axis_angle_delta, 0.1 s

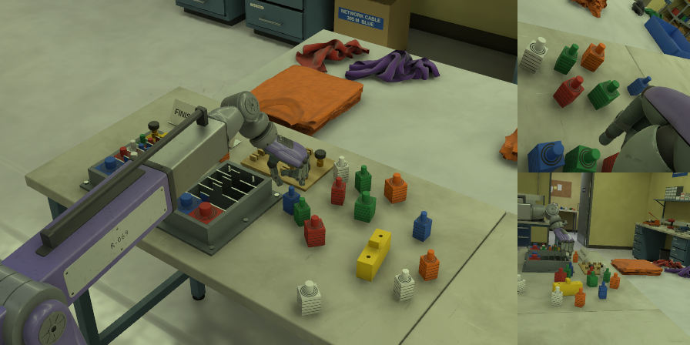R 724 259 115, -1 1 -100, 86 -50 -2, 17, tips 15 22 122, 15 73 123, 6 36 87, -8 31 78, -18 32 70. Base. Camera -2 -914 1115, 39 72 -58, 87 -50 -3

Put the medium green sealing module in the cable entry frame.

position: 4.8 -2.5 0.0; rotation: -0.15 -0.44 -0.88 1.5; gripper: 1.7; thumb: 0.0 0.0 0.0; index: 0.0 0.0 0.0; middle: 0.0 0.0 0.0; ring: 0.0 0.0 -0.1; little: 0.0 0.0 0.0
base: 0.0 0.0 0.0
